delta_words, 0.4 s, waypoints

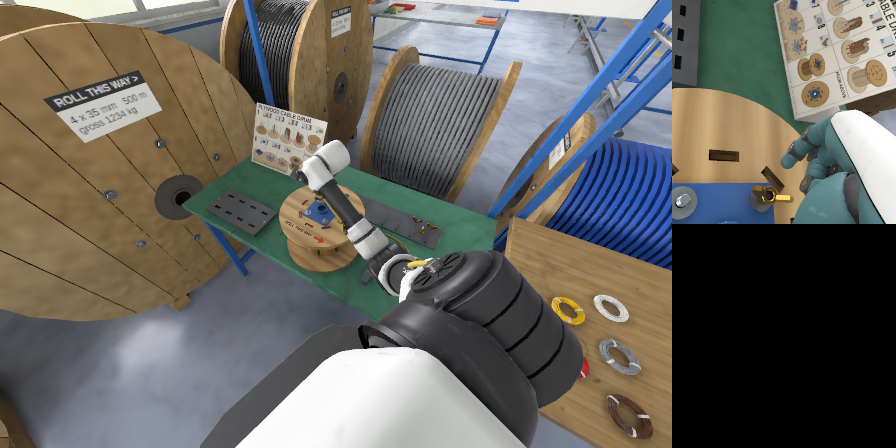R -61 544 576, 4 100 -3, -46 4 89, 45, tips 16 3 124, 15 81 125, 6 44 74, -10 40 66, -22 39 59. Base. Head -41 51. Camera 1546, 0 78 63, 100 0 0

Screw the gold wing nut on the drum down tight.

R right 1 up 12 near 10 tipnear 10 cw 2 tipright 3 close 9t499508500i499500500m500500500r500500500l500500500 B500500500
